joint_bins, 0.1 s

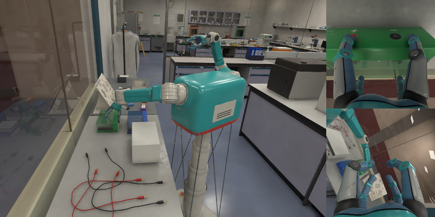R joints 71 52 0 115 114 -71 77, 337 -123 652, 13 97 -21, 95 -6 32, 39, tips 0 -27 123, 26 0 123, 0 26 123, -26 0 123. L joints 65 42 -72 58 60 -76 50, 606 374 87, 18 33 -93, -94 -22 -26, 126, tips 0 76 121, 76 0 122, 0 -73 123, -73 0 123. Torso joints 565. Base. Camera -756 919 813, 73 -55 -41, -59 -81 5

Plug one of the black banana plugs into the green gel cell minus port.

128 128 128 128 128 128 128 81 128 128 128 128 128 128 128 128 128 128 128 128 128 128 128 126 128 129 126 242 128 128 128 128 128 128 128 128 128 128 128 128 128 128 128 128
